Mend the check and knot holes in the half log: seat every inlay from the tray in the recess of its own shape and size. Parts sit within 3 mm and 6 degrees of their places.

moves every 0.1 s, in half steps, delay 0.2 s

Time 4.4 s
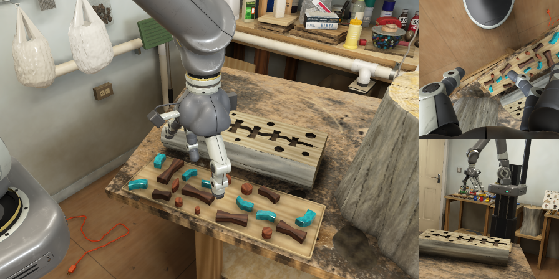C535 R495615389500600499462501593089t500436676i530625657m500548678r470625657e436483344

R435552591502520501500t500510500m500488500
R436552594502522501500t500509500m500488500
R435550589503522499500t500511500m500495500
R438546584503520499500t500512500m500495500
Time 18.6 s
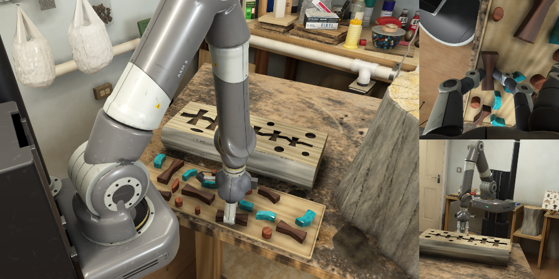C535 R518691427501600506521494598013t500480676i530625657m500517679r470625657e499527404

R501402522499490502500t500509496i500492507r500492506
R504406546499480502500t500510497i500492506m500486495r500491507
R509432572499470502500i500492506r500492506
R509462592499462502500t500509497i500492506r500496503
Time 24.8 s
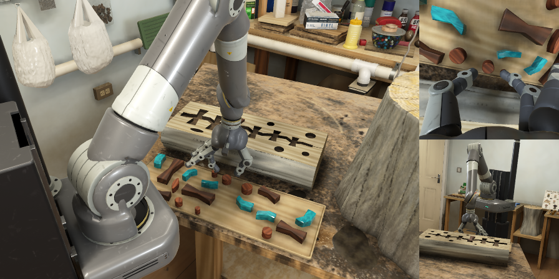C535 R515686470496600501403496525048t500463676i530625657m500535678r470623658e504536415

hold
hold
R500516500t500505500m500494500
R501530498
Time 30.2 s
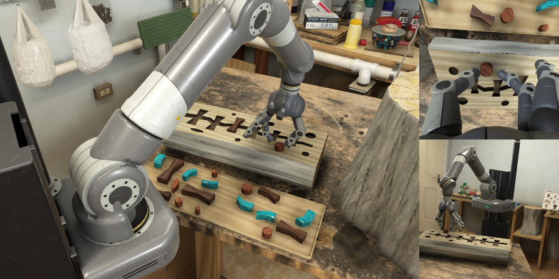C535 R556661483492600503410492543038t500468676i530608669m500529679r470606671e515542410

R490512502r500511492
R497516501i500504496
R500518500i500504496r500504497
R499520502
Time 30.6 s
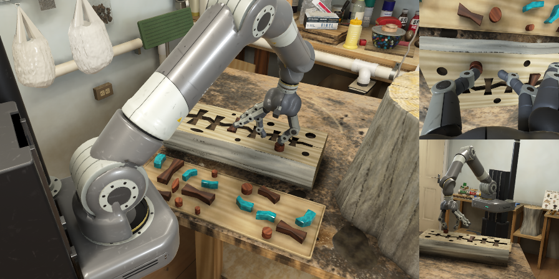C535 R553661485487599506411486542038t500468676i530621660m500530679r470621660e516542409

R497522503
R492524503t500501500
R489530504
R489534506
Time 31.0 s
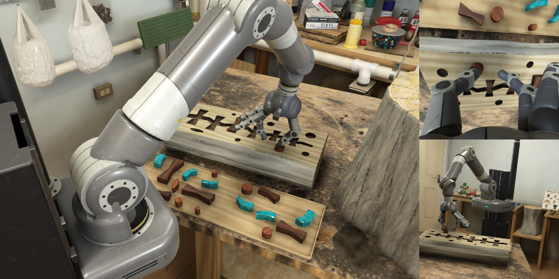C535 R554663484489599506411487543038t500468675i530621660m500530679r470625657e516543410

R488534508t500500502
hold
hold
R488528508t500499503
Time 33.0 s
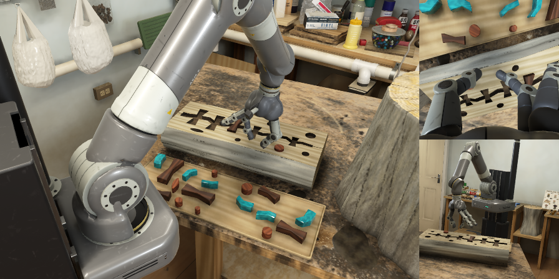C535 R536662478492599509435488575032t500471676i530623658m500526678r470620661e502530406

R421518456496562500500i500501499
R423518456496562500500
R423520456496560500500r500501499
R424520455496560500500
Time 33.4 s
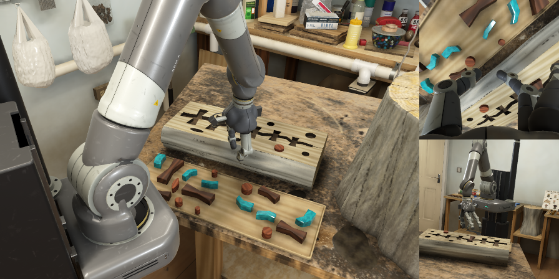C535 R521665469497599510471490595032t500471676i530625657m500527678r470624658e492524404

R423520456497560501500
R423522456497560501500
R430532460497556501500
R441544466497548501500
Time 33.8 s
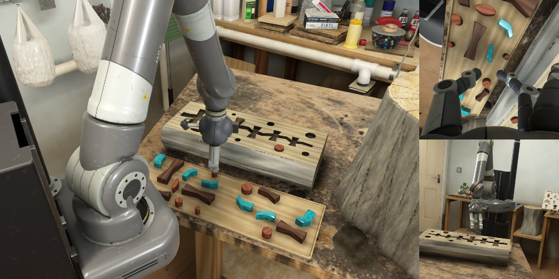C535 R502670458502600508523492597032t500471676i530625657m500527678r470625657e477519404

R458558477497532501500
R477560487497518501500
R492548494
R499532497
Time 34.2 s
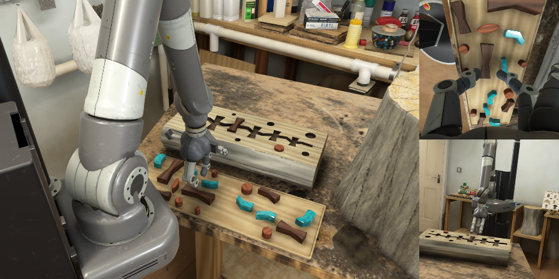C535 R492682453503600505548494588032t500471676i530625657m500527678r470625657e474522414

R498514499
hold
R500500500
hold
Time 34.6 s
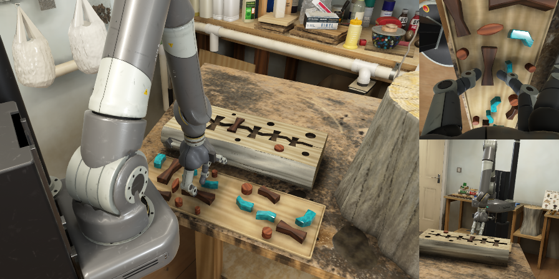C535 R492686452503600505548494587032t500471676i530625657m500527678r470625657e475524417

R502502501t500505500m500496500
R500516500
R500530500t500505500m500495500
R500530500t500505500m500495500
R500522500t500505500m500495500
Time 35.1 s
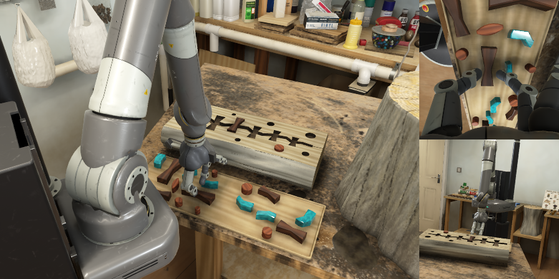C535 R492689452503600505548494587026t500474676i530625657m500524678r470625657e477527421

R501512498t500505500m500495500
Rt500505500m500495500
Rt500505500m500495500
R500496500t500502499m500498499
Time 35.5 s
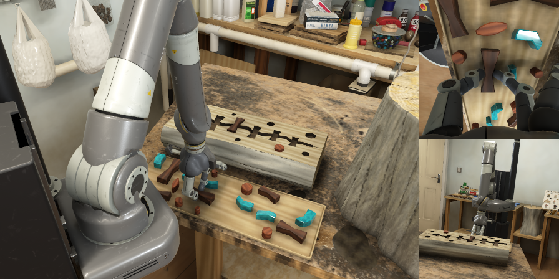C535 R492693452503600505548494588017t500479676i530625657m500519678r470625657e478529423

R500482500t500504498i500497502m500493497r500497502
R500460500t500508496i500493506m500487494r500493506
R500428500t500509496i500493506m500485494r500493506
R499402502500498500500i500492506r500492506
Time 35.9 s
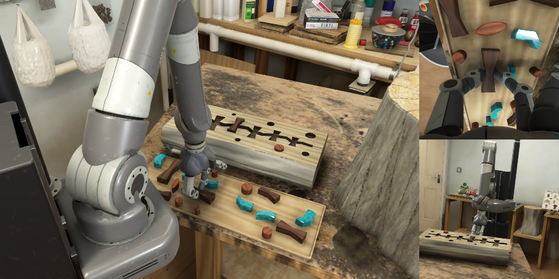C535 R492690452503600505548494587013t500481676i530623658m500517678r470623659e476526419

R502390514500490500500i500492506r500492506
R507394534499478502500i500492506r500492506
R512424560497462501500i500492505r500492505
R518458583498448499500i500492505r500492505
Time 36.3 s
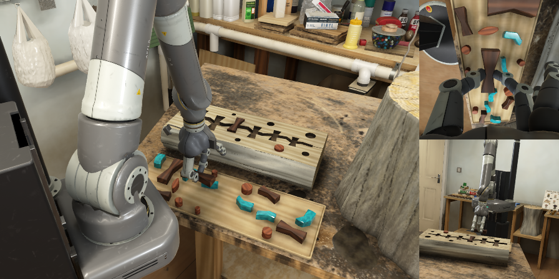C535 R492669455503600506543493590012t500482675i530614665m500516677r470614666e469515400

R520484592500442500500i500492505r500492505e521520545
R520496592499440502500i500492505r500492505
R518500592500440500500i500492505r500493504
R520500592502440501500
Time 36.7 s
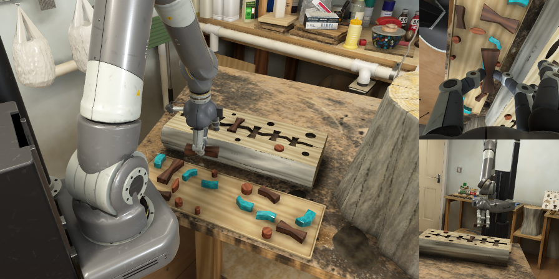C535 R496660470501600506511494599012t500482675i530606671m500516677r470606671e471517404

R518500592502440501500
R518500592503440499500
R518500592503440499500i500500499r500498501
R520500592500440500500
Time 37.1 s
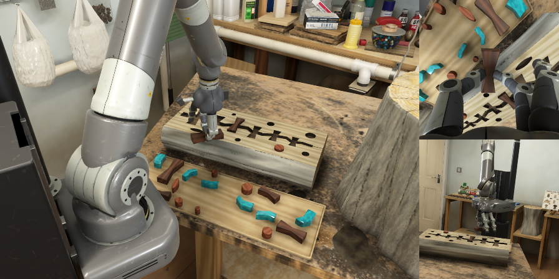C535 R500660493497600505460495591012t500482675i530598676m500516677r470599675e482528419

R520500588500442500500
R518500583503446499500i500497501
R514500570503454499500
R510502555503464499500
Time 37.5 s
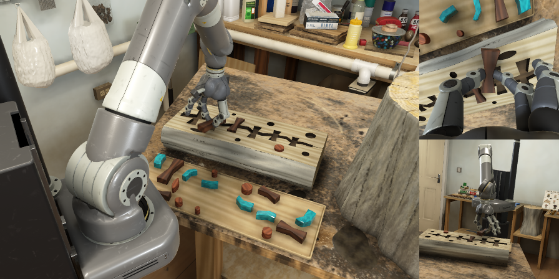C535 R504660513495600502424495564012t500482675i530598675m500516677r470597676e490540431

R506508536502476501500
R503512519502488501500
R503508508
hold
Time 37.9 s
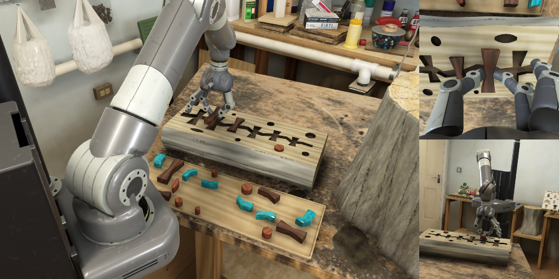C535 R506662523494600502410494544012t500482675i530595676m500516677r470597676e493547437

hold
hold
hold
hold
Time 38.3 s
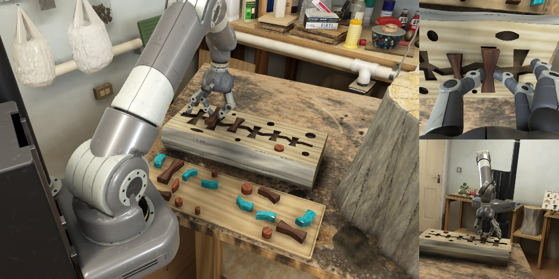C535 R506662524494600502410494543012t500482675i530595676m500516677r470597676e493547437

hold
R501510498506498496500
R502518496513498495500
R501516498
R501512498
R499508497
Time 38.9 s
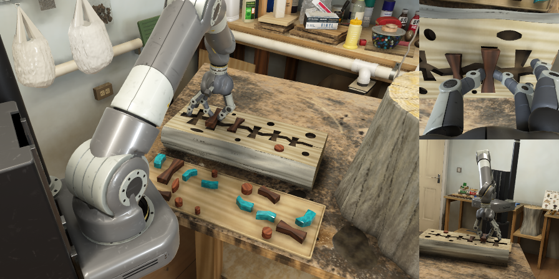C535 R507665524496600507409494542012t500482675i530595676m500516677r470597676e493546435

hold
R501502498492500503500
R503504503483500508500
R502506505
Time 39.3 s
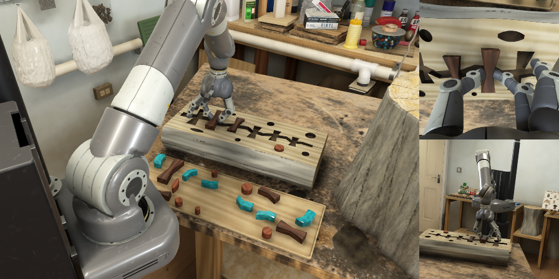C535 R506666523496600508410493542012t500482675i530595676m500516677r470597676e493547436

hold
R499496497500500500500
hold
hold
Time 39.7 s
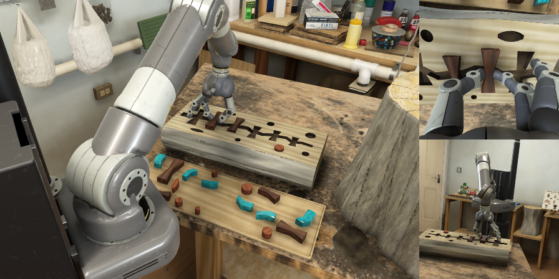C535 R507667524493600501410493543012t500482675i530595676m500516677r470597676e494550439

hold
hold
R500502500t500504499m500493498
Rt500499500m500499500
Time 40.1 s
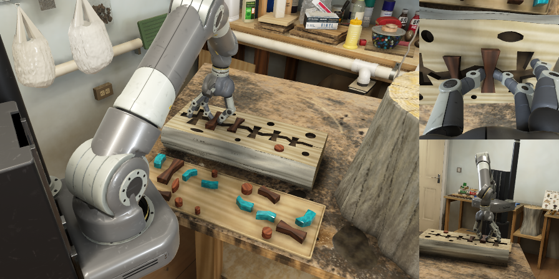C535 R507667524493600500410493543012t500482675i530595676m500516677r470597676e494550439

Rt500498500m500501500
Rt500497500m500503500
R500498500t500497500m500504500
R500494500t500492500i500508496m500508500r500508496
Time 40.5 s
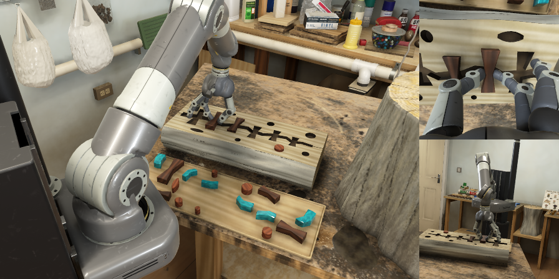C535 R507667524493600500410493543015t500480676i530595676m500518678r470597676e494551439

R500482500t500492500i500517491m500508500r500516491
R496468494i500517491r500520487
R472464470i500516490r500516488
R447468443i500515489r500510492
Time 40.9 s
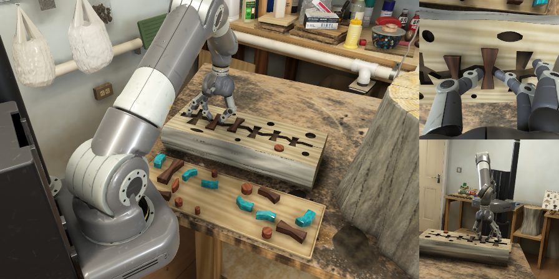C535 R507665524493600500410493543029t500473676i530605671m500525678r470608670e494548437

R428486421501502498500t500499500i500512491r500508493
R421504414i500508493r500508493
R418514410500500500500r500509492
R417516412500500500500i500503497
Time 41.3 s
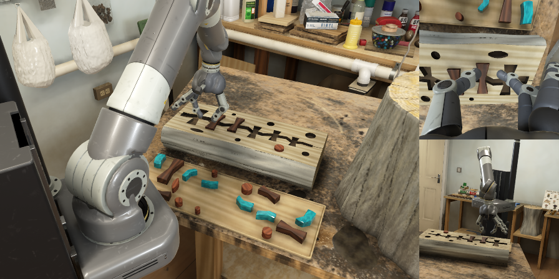C535 R496660513493600501410493543033t500471676i530621660m500527678r470617664e489538429

R418522410i500503497
R420532415500500500500r500504496
R436556434
R454576451
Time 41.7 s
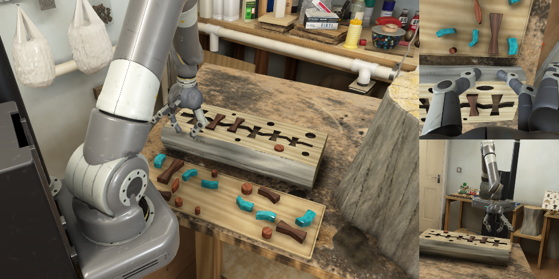C535 R478664493494600502410494544033t500471676i530621660m500527678r470623659e481527419

R475580473i500503497r500504497
R490568489500500500500
R497548497r500503497
R501530498i500503497
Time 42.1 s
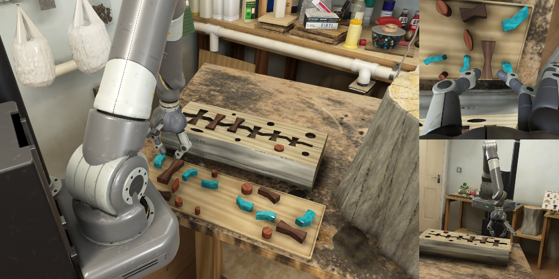C535 R467679482494600502410494544034t500471676i530620661m500527678r470622659e478529424

R502514501
Ri500503497
Ri500503497
Ri500503497
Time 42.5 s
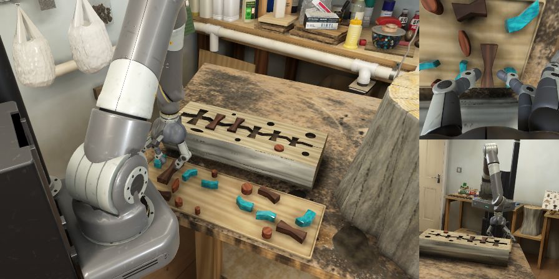C535 R467686482494600502410494544034t500471676i530618663m500527678r470625656e478533429

R500502500t500504500i500507493m500496500
R500516500t500505500m500495500
R500528500
R500530500t500505500m500495500
R501522498t500505500m500495500
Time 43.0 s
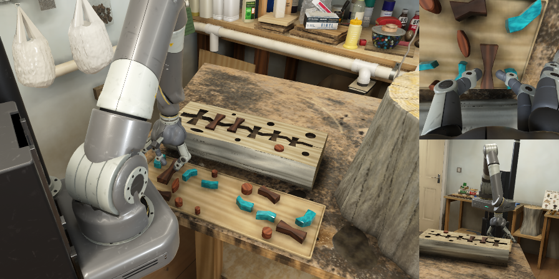C535 R467690482494600502410494544026t500474676i530618662m500523678r470625656e478535431

R501510498
R500502500t500505500m500495500
Rt500505500m500495500
R500498500t500501500m500495500
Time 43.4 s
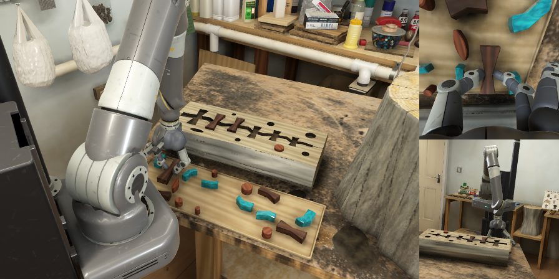C535 R467693481494600502410494544017t500479676i530619662m500519678r470625656e479537433

R500482500t500502499i500505495m500495498r500498501
R500460500t500506497i500502498m500490495r500493506e490474474
R500426500t500510496i500497502m500486494r500493506
R501398503i500495504r500492506
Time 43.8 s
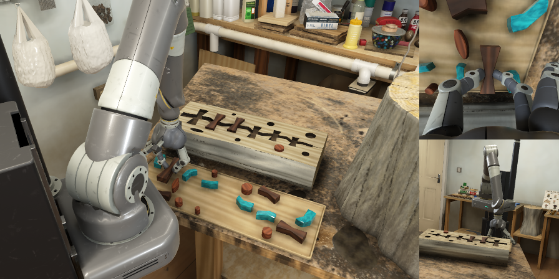C535 R467688482494600503410494544014t500479676i530618662m500516678r470623658e478534430

R511388520i500495504r500492506
R521394545i500497502r500492506
R534426581i500498502r500492505
R544460606r500492505
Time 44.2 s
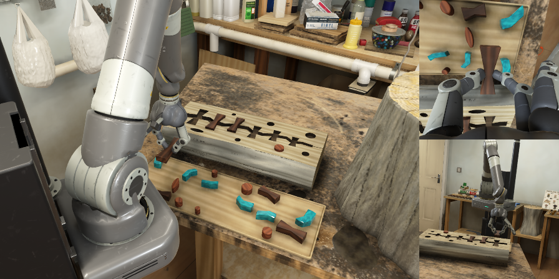C535 R469665486495600503410494544012t500480675i530611668m500516677r470613666e476524417

R550486617i500498501r500492505
R549498619r500492505
R547500615501498498500r500492505
R547500609r500492504
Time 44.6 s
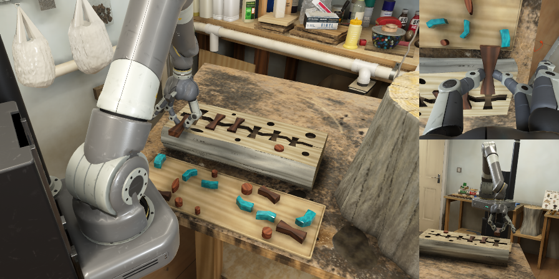C535 R479660511494600502410494544012t500480675i530605672m500516677r470604672e482534429

R541502593
R531504571
R519508546r500497501
R511512525
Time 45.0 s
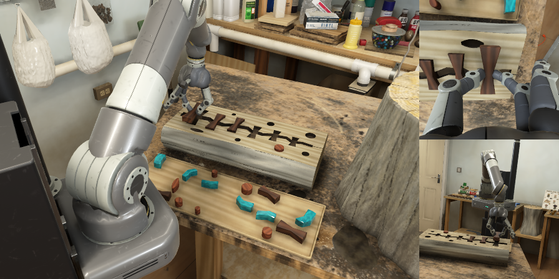C535 R488661531495600501410495543012t500480675i530603674m500516677r470596675e485548442

R505508509
hold
hold
hold
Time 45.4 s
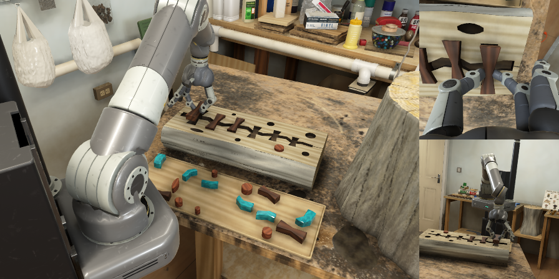C535 R490662535495600502410495543012t500480675i530603674m500516677r470594676e485552444

R500500500
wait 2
R500510500505500498500
R500518500511500496500
R500516500508500497500
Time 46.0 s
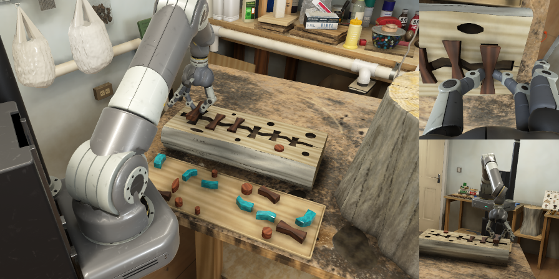C535 R490663535495600503410494543012t500480675i530603674m500516677r470594676e485551443

R501510498
R499506497
R498504495
R499504497492500503500
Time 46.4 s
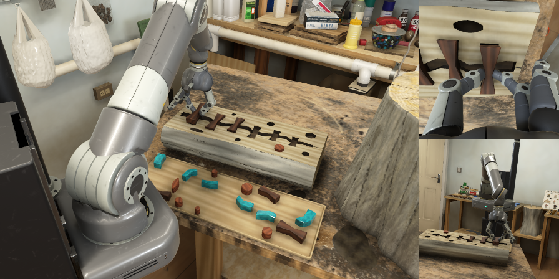C535 R490666535497600507410494543012t500480675i530603674m500516677r470594676e485550443

R503504503486500507500
R502506505489500506500
hold
hold
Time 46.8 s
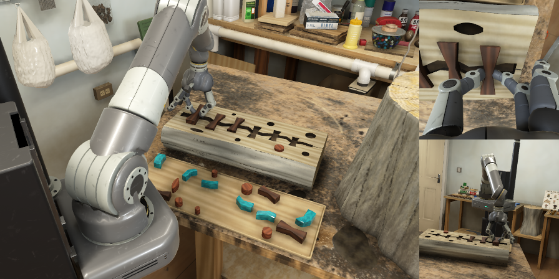C535 R490667535494600501410494543012t500480675i530603674m500516677r470594676e486555446

hold
hold
R500500500t500505499i500503498m500493498
R501500498t500499500i500501500m500499500
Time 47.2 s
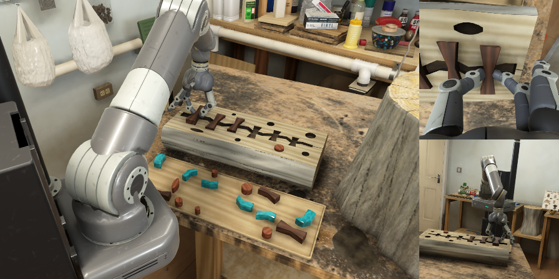C535 R489667535494600500410494543012t500480675i530603674m500516678r470594676e486555446

Rt500498500m500501500
Rt500497500m500503500
Rt500497500m500504500
R500496500t500494500i500506496m500507500r500509496
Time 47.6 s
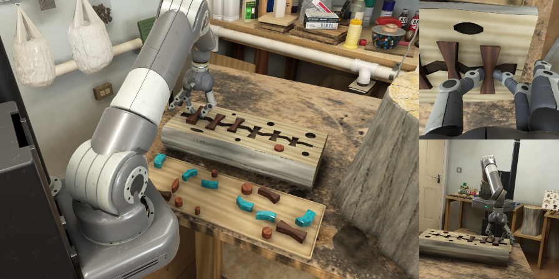C535 R490667535494600500410494543016t500479676i530602674m500518678r470594676e486555446

R500482500t500495500i500514491r500519490
R498468495500502500500i500517488r500520489
R489462466500516500500i500515489r500518488
R479470435500530500500i500510492m500501500r500513490
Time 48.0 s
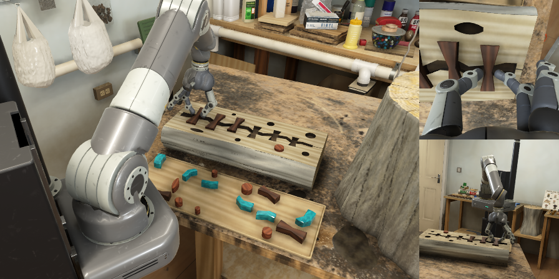C535 R490666535494600500410494543026t500474676i530608670m500523678r470602673e486554446

R475488414501538498500i500505495r500509492
R470508405500544500500i500503497r500506495
R469516403500546500500i500503497
R470516401500546500500i500503497r500502498
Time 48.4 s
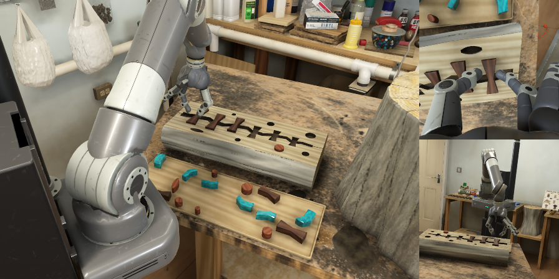C535 R485660520495600503423494563029t500473676i530622660m500525678r470622659e482538433

R468516400500544500500e462452452
R468516402497544501500e459458455
R467516404497546501500i500503497
R469518403500546500500i500503497
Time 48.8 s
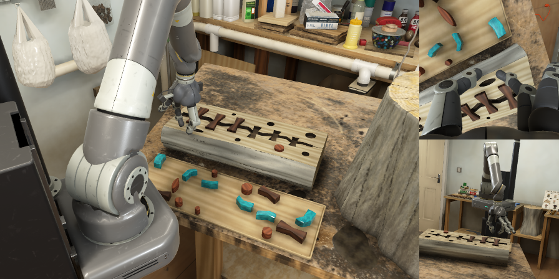C535 R478664498496600505449493586029t500473676i530620661m500525678r470624657e473527422

R470518401500544500500
R469516403498544499500i500503497
R469516405498546499500i500506494
R468520406498546499500i500507494
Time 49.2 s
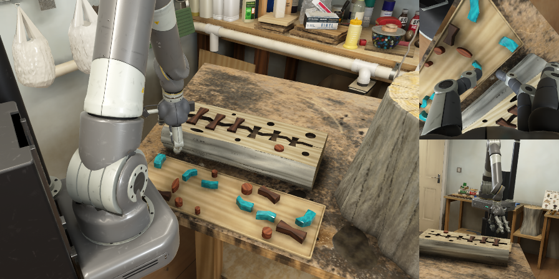C535 R471668477498600507483493598029t500473676i530618663m500525678r470624657e466520411

R472532412498540499500
R475546425500534500500
R484556449500524500500
R493558473498512499500
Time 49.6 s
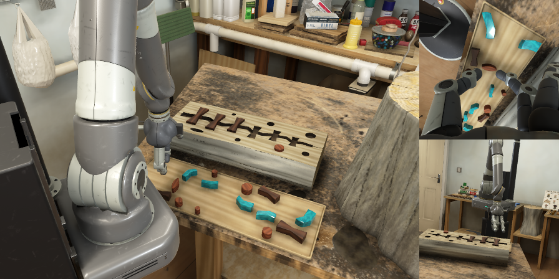C535 R465673459501600507512493599029t500473676i530622660m500525678r470624657e461517407

R496546489497504501500
R499530497
R500514500
hold
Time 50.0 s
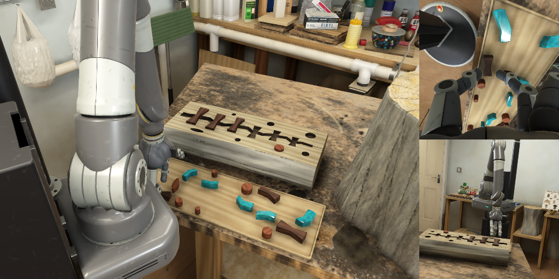C535 R462685451501600506524494597029t500473676i530625657m500525678r470624657e459522418

hold
hold
R501516498t500504500m500496500
R501530498t500505500m500495500
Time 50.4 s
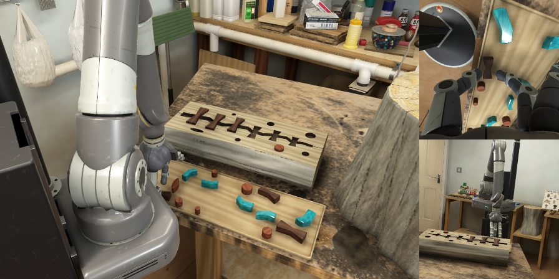C535 R462686451501600506524494597029t500473676i530625657m500525678r470624657e459523418

R500530500m500495500
R500522500t500505500m500495500
R500512500t500505500m500495500
Rt500505500m500495500
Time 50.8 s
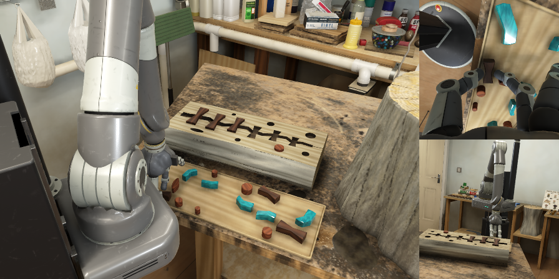C535 R462692451501600506524494597020t500477676i530625657m500520678r470624657e460527425

Rt500504500m500495500
R501498503t500504500m500495500
R502484501t500501500m500499499
R502460501t500503499i500499501m500494497r500498502
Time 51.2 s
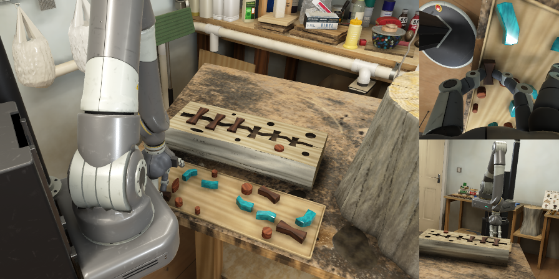C535 R462692451501600506524494597011t500481676i530625657m500516679r470624657e460527425

R504428500t500507497i500495504m500488495r500495505
R514404504500496500500t500509496i500491508m500485494r500493506
R542404515500486500500r500492506
R570420525500474500500t500509497i500492506r500492506
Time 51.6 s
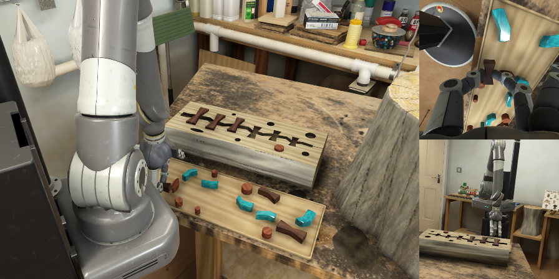C535 R464678452501600506523493597009t500482676i530620661m500514678r470621660e460518409

R592450535498468499500i500492506r500492506
R605474541498464499500i500492506r500492505
R608486542500462500500i500492505r500492505
R609490541500462500500i500495503r500492505
